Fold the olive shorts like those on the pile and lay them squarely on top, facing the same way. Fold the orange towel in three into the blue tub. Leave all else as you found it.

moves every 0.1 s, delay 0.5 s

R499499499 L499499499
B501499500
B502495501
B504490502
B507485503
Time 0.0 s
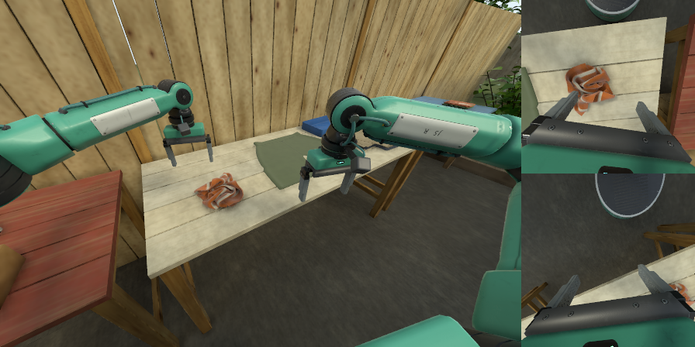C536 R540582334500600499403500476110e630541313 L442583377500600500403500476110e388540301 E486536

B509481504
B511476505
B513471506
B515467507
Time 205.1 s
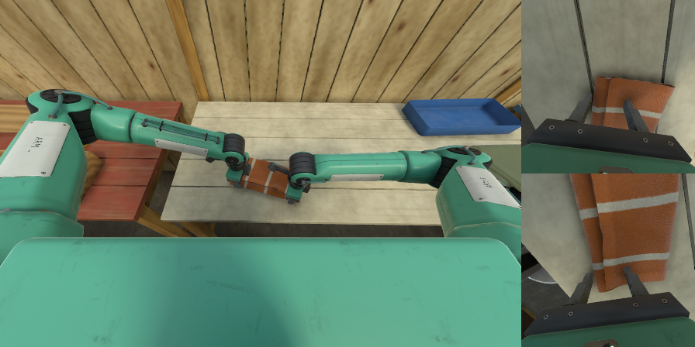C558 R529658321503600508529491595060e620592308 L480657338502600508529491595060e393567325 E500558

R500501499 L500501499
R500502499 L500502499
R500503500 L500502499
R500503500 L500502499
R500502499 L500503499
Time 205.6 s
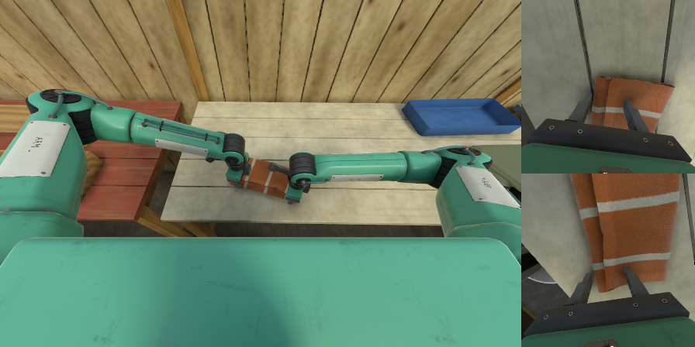C558 R529658321503600508529491595060e620592308 L480657339502600508529491595060e393567325 E500558

R500502500 L500503499
R500502500 L500502499
R500502499 L500502499
hold
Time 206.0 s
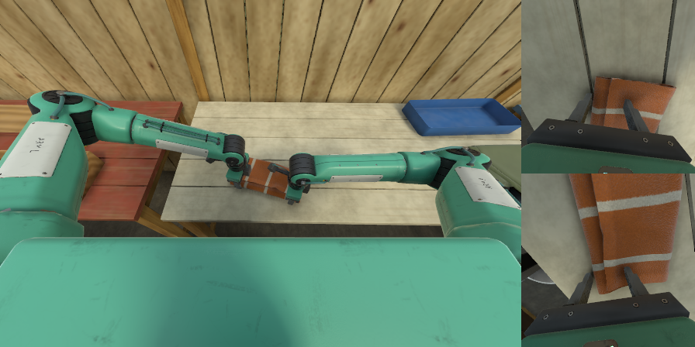C558 R529659321503600508529491595060e620593308 L480658339502600508529491595060e394567325 E500558

R500502500
L500502500
hold
L500502499
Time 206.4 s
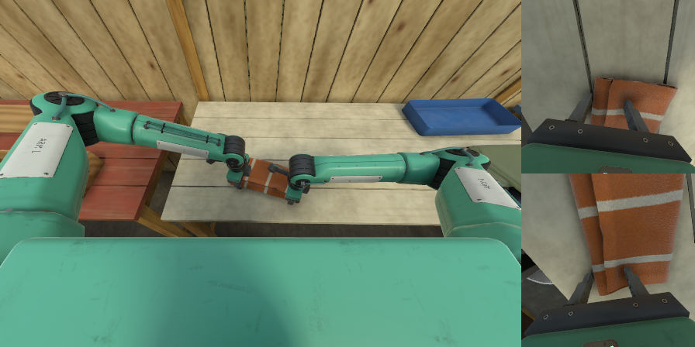C558 R529660321503600509529491595060e620593308 L480659339502600509529491595060e394568326 E500558

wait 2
R500502500500500500494 L500502500500500500494
R501502502 L500502501
R501502502499500500494 L500502502500501499494
R501502503500500500500 L501502503
R501502502500500500493 L501502503500500500494
R502502503500500500500 L501502503
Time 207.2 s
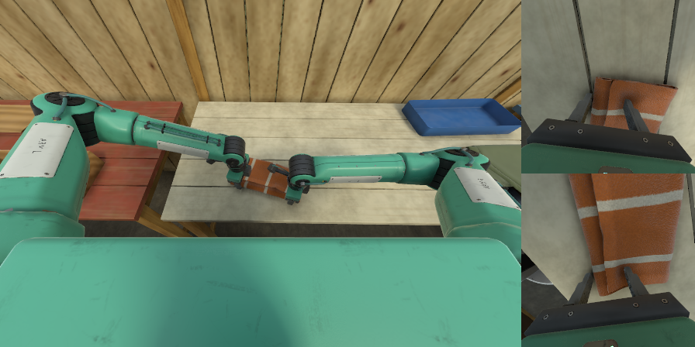C558 R529660321503600509529490595060e620593308 L480659339502600509529491595060e394568326 E500558

R502502503500500500494 L500502503501500500494
R502502503 L500502503
R501502503500500499495 L500502502500500500495
R502502503 L500502503
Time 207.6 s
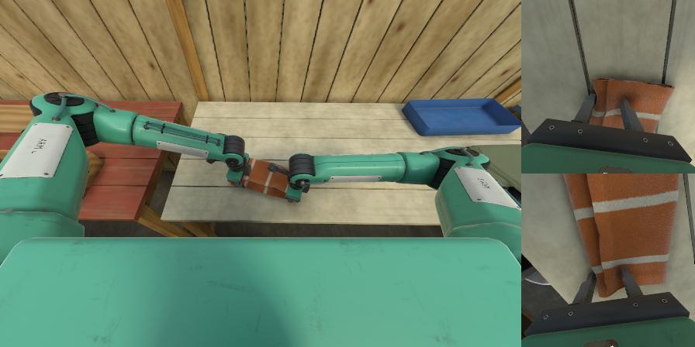C558 R529660323503599510529489595048e620593308 L481659340504599510530490595048e394568326 E500558

R502502503500500500494 L500502503500500500493
R502502503501500500500 L501502503501500500500
R501502503501500500494 L501502503501500500494
R501502503 L501502503
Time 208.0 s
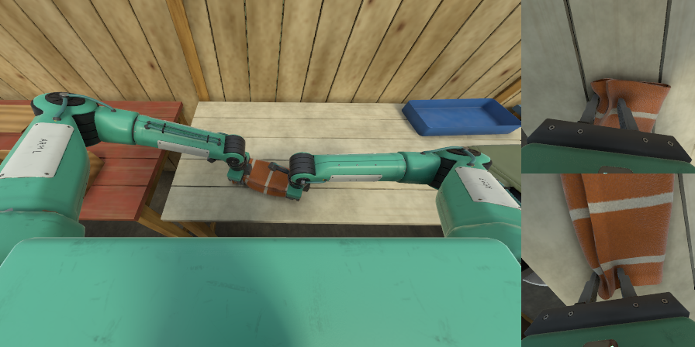C558 R530660324503599511529489595035e620593308 L481659342504599511529488595035e394568326 E500558

R501502503500500499493 L500502503501500500492
R502502504 L500502503
R502502503500500500493 L500502503500500500492
R501502502501500500493 L500502502500500500492
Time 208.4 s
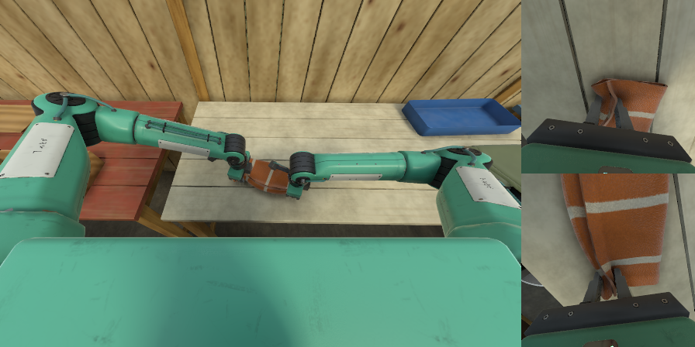C558 R530660325504599512528487595024e621592308 L481659343504599512529487595024e394568326 E500558

R501503500500500500494 L499503500500500500494
R501503500500501500494 L499503500500500500495
R501502500500501500495 L499503500500500501495
L498503499500500501495
